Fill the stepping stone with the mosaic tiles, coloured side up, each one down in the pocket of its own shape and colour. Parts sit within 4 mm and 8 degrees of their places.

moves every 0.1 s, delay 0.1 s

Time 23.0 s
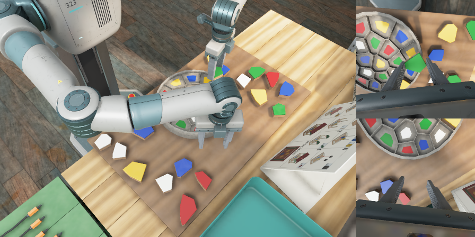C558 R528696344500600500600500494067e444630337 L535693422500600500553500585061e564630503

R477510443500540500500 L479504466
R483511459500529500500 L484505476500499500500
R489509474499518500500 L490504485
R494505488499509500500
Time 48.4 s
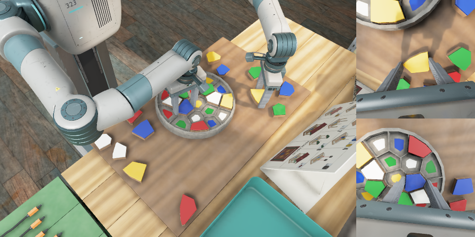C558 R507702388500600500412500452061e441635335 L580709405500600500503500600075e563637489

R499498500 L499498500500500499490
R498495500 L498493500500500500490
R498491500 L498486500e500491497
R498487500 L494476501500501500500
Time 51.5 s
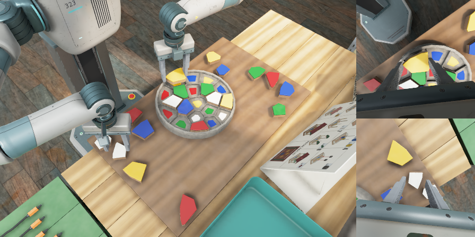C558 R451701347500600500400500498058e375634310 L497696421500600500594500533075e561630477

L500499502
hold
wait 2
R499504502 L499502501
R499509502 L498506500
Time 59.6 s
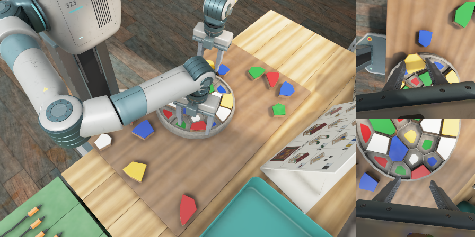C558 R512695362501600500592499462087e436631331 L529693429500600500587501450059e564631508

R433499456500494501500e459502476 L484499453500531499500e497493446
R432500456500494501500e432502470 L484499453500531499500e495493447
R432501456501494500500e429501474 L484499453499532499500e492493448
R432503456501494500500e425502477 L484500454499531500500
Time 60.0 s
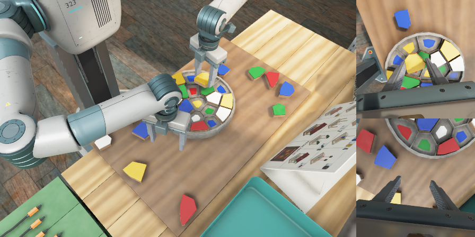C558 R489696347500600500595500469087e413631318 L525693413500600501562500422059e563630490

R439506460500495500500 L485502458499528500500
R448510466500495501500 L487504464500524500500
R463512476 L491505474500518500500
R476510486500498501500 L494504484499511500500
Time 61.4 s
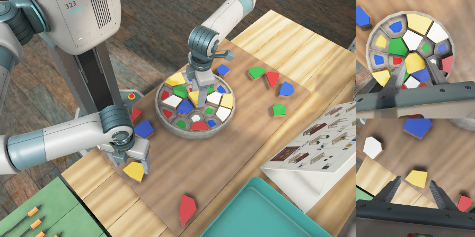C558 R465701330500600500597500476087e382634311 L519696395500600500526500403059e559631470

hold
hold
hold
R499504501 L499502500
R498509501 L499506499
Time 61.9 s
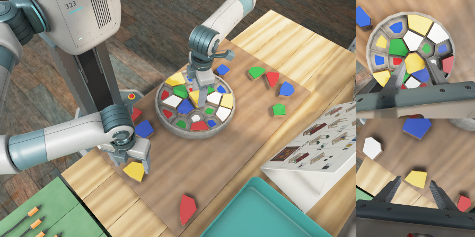C558 R465701331500600500597500476087e382634311 L519696395500600500526500403059e559631470

R498516501 L499511499
R499518500 L500513499
R500517501 L500513500
R500513501 L500511501
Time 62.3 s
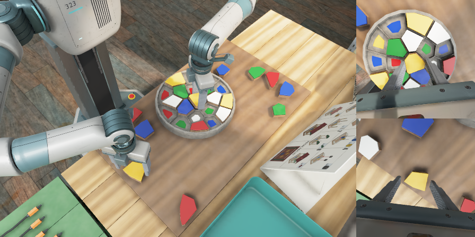C558 R465706331500600500597500476087e382636311 L519700395500600500526500404059e559633470

L499507501
R499502501500500500460 L499503502500500500510
R499500501500500500460 L499500501500500500506
R499500501500500500460
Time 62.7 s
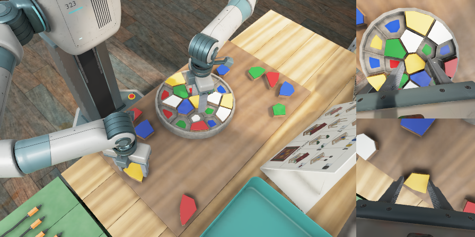C558 R465709331500600500597500476070e382638311 L519702395500600500526500403068e559635470

R499500501500500500490
R499499501500500500490
R499494501500500500490 L500496501
R500487502 L499492501
R503477504500503500500 L499486501
R506469510500508500500 L500483502500499500522
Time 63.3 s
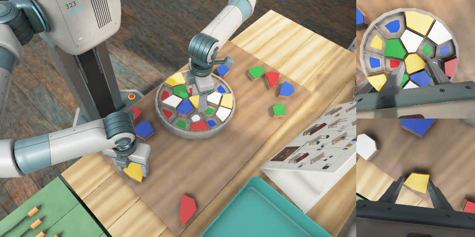C558 R465708331500600500597500476070e382638311 L519701395500600500526500403065e559635470

R514465520500518500500 L503483502500497500500
R522467532500529500500 L509486503500492500500
R530474543499539500500e544486506 L520491506500482500500
R535484551500546500500e552490510 L533495509500472500500
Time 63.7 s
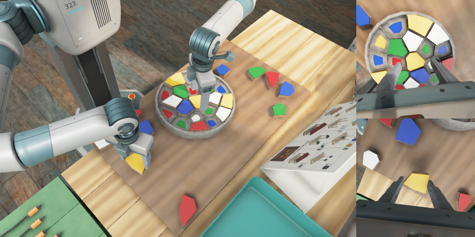C558 R467698334500600501593500463070e387633311 L520697395500600500528500404087e559632470

R538491555500550500500e556493514 L545498512499461500500
R540496557500552500500e558497517 L552499514499454500500
R540498556500553500500e558499520 L556499515500450500500
R539498556500553499500e557499523 L557499514500449500500
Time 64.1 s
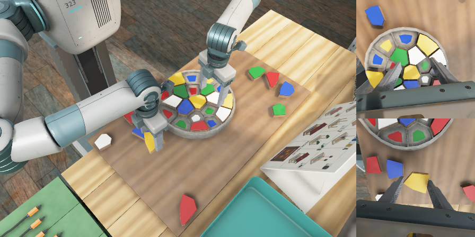C558 R481693354499600500555500416070e406630316 L534695398500600500565500424087e561631479

R539499556500553499500e556499526 L558499514500448499500
R538499556500553499500 L557499514500448499500
R539499556500553500500 L557499515500448499500
R539498556500553499500 L557499515500449499500e502499512
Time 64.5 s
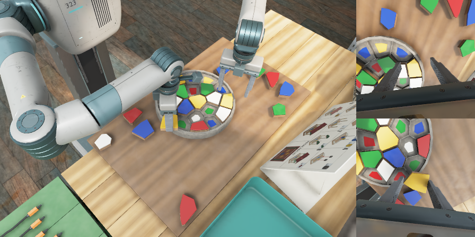C558 R495693373500600500495500400070e426629324 L554695403500600500597500476087e563631488

R539498556500552499500 L557499514500449499500e502499509
R538498556500552499500 L558498514500449499500e501498505
R538499556500553499500 L557498513500448499500e500500502
R538499556500553499500 L557498513500448499500e500500498
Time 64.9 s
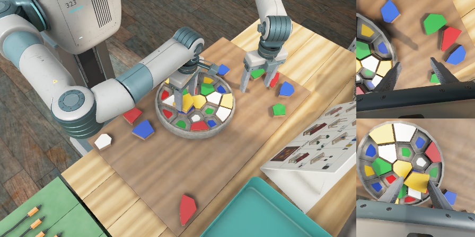C558 R509693392500600500437500422070e444628338 L574695408499600500593501536087e563631493

R538499555500553499500 L557500514500448499500e499500494
R537500554500551500500 L556501514500450499500
R534502549500547500500 L551506512500454499500
R529505543500541499500 L543510510500460499500
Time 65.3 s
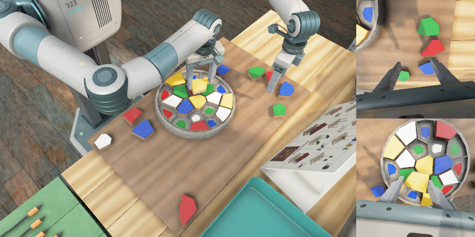C558 R523693411500600500403500474070e459628355 L594696413499600500554501584087e563631493

R521505531500530499500 L531512507500471499500
R512505520500519499500 L519510504500481499500
R505502509500509499500 L508505502
R501500503500504499500
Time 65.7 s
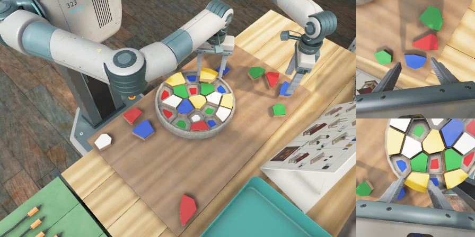C558 R531695424499600500401499514070e467629367 L607700416499600500517500598087e563633489

hold
hold
hold
hold
R498499500 L498499500
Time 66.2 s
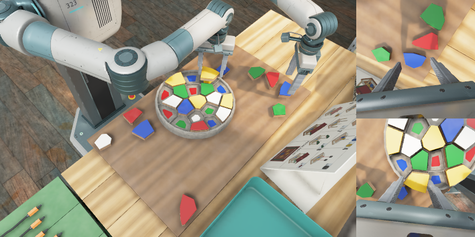C558 R532696425500600500402500517070e468629368 L608700416500600500515500599087e563633489

R497499500 L497499499
R497499499
hold
L498498499
hold
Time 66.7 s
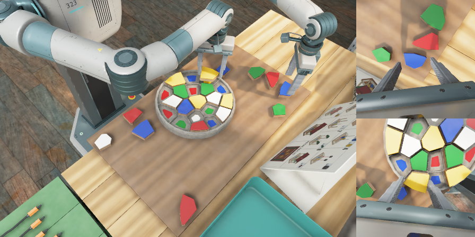C558 R532696424500600500402500517070e468629368 L608700416500600500515500599087e563633489

hold
R499501501 L498502501
R500505501500501500500 L499507502
R500510501 L499513502
R499512500 L499516501
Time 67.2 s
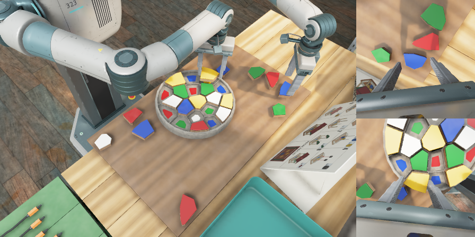C558 R532697424500600500402500518070e468629368 L608701416500600500515500599087e563634489

R498512500 L499514500
R498510500 L498511500
R498507500
R498503500500500500510 L498501500500500499460
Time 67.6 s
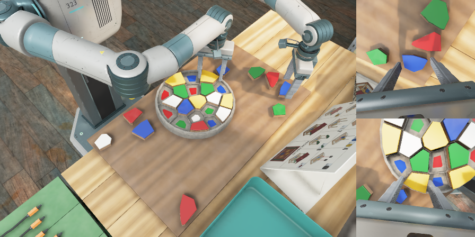C558 R532702425500600500402500518070e468632368 L608707416500600500515500599087e563637489

R498500500500500500505 L499499500500500499460
L498499500500500500460
L498499500500500500490
R499498500 L498498500500500500490
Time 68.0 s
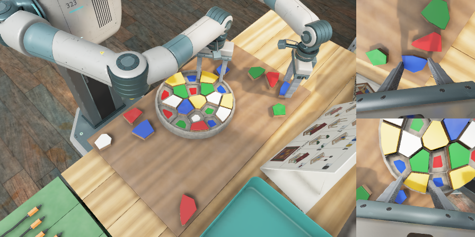C558 R532702425500600500402500518075e468633368 L608707416500600500515500599072e563637489

R499495500 L498493500500500500490
R499492500 L498487500e500492495
R499487500 L496476500500503500500
R497483500500499500497 L492469500500506500500
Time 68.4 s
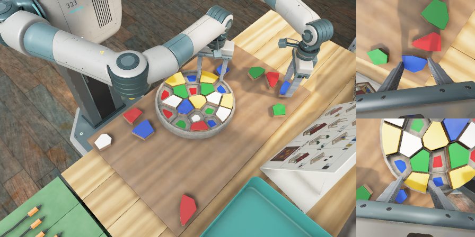C558 R532701425500600500402500518075e468632368 L608706416500600500515500599072e563636489

R495483498500497500500 L483465500500514500500
R491485494500492500500 L475467499500522500500
R483491486500482500500 L466475499500531500500
R474495477500471500500 L461483497500536500500
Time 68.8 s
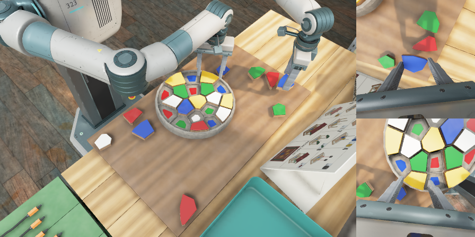C558 R531696423500600500401500513072e467629367 L603695416500600500533500594072e563631492

R464498468500460500500 L457492498501540500500e501498508
R458499463500452500500 L456496497501541500500e500498508
R454499461500448500500 L455498498500541501500e501499505
R453500460500447500500 L455499498500541501500e500501506
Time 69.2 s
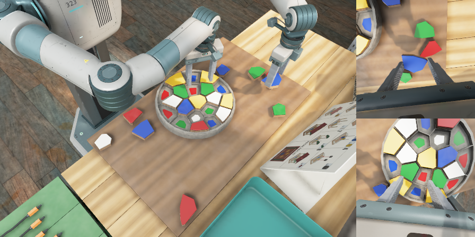C558 R519695413500600500406500466072e460628355 L588692415501600500572499569072e564629496

R453498460500447500500 L456498498500541501500
R452499459500446501500 L456499498500541500500
R452499459500446501500 L456498497500541501500
R453499459500446501500 L456498497500540501500
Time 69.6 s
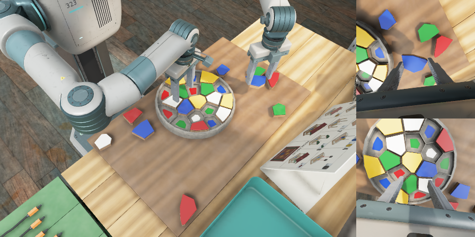C558 R503695399501600500445501416072e446629339 L574692414501600500596499527072e564629498

R453500460500446501500 L456498498500540501500
R453499460500446501500 L456499498500541500500e500501493
R453500460499447501500 L456499498500541500500e499499491
R454502460500448500500 L457500497500540500500e499498488
